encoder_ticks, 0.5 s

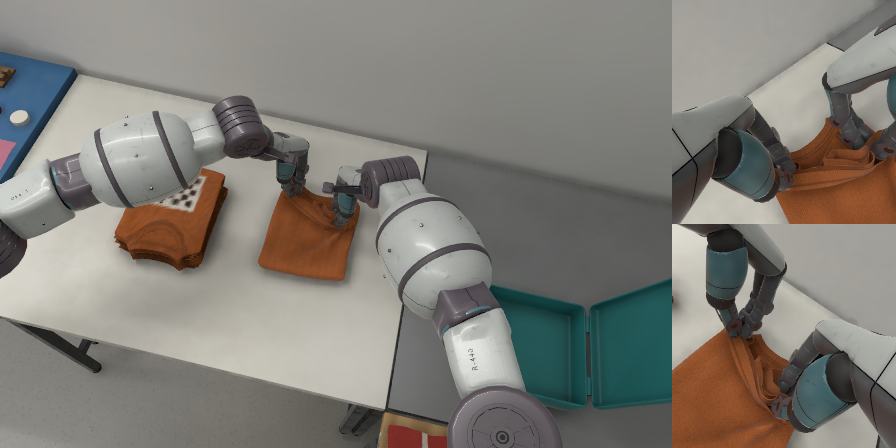R joints -27 127 51 86 111 -48 18, 842 -356 52, -25 15 -96, 96 17 -22, 3, tips 22 46 153, 29 69 154, 6 70 154. L joints 124 2 -84 60 76 -69 45, 888 -245 58, -27 -13 -96, -92 32 22, 0, tips 21 -51 153, 29 -64 154, 6 -66 154. Torso joints 274. Base. Camera 311 -360 986, 48 1 -88, 15 -99 7
1736,3489,2626,3025,3308,1499,2249,3,22,46,153,29,69,154,6,70,154,3456,2069,1098,2728,2915,1267,2559,0,21,-51,153,29,-64,154,6,-66,154,274,0,0,2048

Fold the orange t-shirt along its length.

1749,3483,2623,3038,3304,1493,2257,0,24,69,144,29,53,147,6,63,151,3462,2076,1101,2746,2913,1259,2571,1,23,-63,149,30,-59,152,6,-62,152,274,0,0,2048
